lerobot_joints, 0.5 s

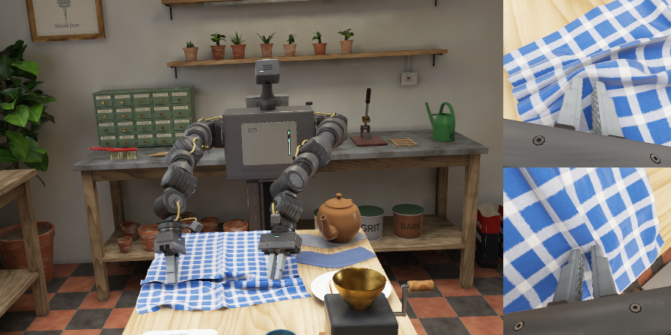R joints 93 7 -130 22 -40 25 -134, 843 -279 881, 54 6 -84, 84 -16 52, 11. L joints 88 -15 -132 18 -30 11 -62, 844 -5 879, 69 -21 -69, -45 -87 -19, 12. Torso joints 650. Camera 2132 -11 1501, -97 -3 -24, -2 100 -5
{"right_j1.pos": 92.5, "right_j2.pos": 7.4, "right_j3.pos": -130.0, "right_j4.pos": 22.4, "right_j5.pos": -40.2, "right_j6.pos": 24.6, "right_j7.pos": -134.1, "right_grip.pos": 10, "left_j1.pos": 87.8, "left_j2.pos": -15.4, "left_j3.pos": -131.7, "left_j4.pos": 18.0, "left_j5.pos": -29.9, "left_j6.pos": 11.4, "left_j7.pos": -62.4, "left_grip.pos": 11, "t1.pos": 650.3}

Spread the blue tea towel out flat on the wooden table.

{"right_j1.pos": 97.5, "right_j2.pos": 11.6, "right_j3.pos": -123.9, "right_j4.pos": 32.4, "right_j5.pos": -46.2, "right_j6.pos": 18.4, "right_j7.pos": -136.2, "right_grip.pos": 14, "left_j1.pos": 93.7, "left_j2.pos": -10.7, "left_j3.pos": -122.7, "left_j4.pos": 30.6, "left_j5.pos": -36.1, "left_j6.pos": 4.0, "left_j7.pos": -66.3, "left_grip.pos": 14, "t1.pos": 650.0}
